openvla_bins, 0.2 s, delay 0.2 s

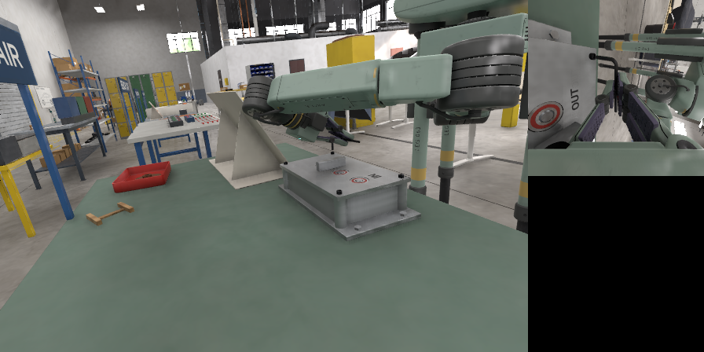R 194 -93 728, 82 27 51, 34 -94 -4, 4. Base. Camera 1139, -12 -94 -30

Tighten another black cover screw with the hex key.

135 119 110 123 92 116 0 128 128 128
